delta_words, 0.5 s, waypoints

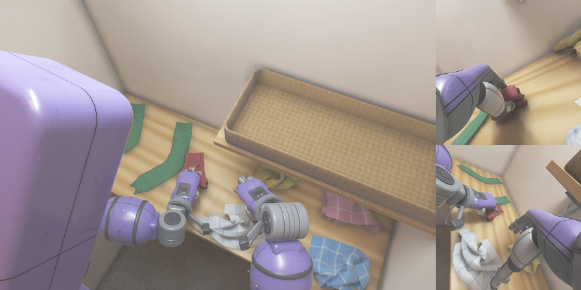R 36 785 258, 0 100 0, -40 0 92, 96, tips 15 -12 123, 21 106 124, 4 107 125, -13 107 122. L -111 924 387, 7 90 43, -13 43 -89, 4, tips 17 -42 122, 21 -63 126, 3 -60 126, -13 -54 122. Base. Camera 1748, -4 87 49, 100 5 0

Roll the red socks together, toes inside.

R up 1 away 1 tipaway 0t500500500i500500500m500500500r500500500 L right 1 up 12 away 5 tipnear 18 ccw 2 tipleft 3 close 4t504465478i499530486m502514494r500500500 B499500500
